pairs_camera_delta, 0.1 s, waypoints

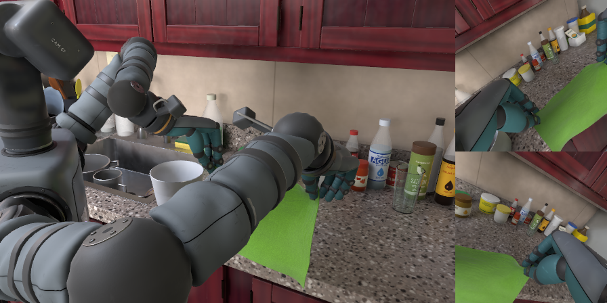R 154 66 616, 6 74 67, 66 -54 53, 0, tips 13 39 125, 22 48 125, 4 49 126, -12 46 122, -27 49 110. L -24 30 706, 33 87 38, -66 49 -56, 0, tips 15 -36 126, 21 -51 126, 4 -50 127, -13 -47 122, -28 -49 110. Camera 1448, 0 -93 -36

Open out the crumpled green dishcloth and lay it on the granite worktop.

R: position x=+0 y=+0 z=-1 rotation rx=+0.2 ry=+0.1 rz=-0.2 thumb thumb_x=+3 thumb_y=+10 thumb_z=-3 index index_x=-1 index_y=-4 index_z=-2 middle middle_x=+0 middle_y=-3 middle_z=-2 ring ring_x=+0 ring_y=+1 ring_z=+0 little little_x=+0 little_y=+0 little_z=+0 | L: position x=+0 y=+0 z=-1 thumb thumb_x=+1 thumb_y=-13 thumb_z=-4 index index_x=+0 index_y=+5 index_z=-2 middle middle_x=+0 middle_y=+5 middle_z=-3 ring ring_x=+0 ring_y=-1 ring_z=+0 little little_x=+0 little_y=+0 little_z=+0
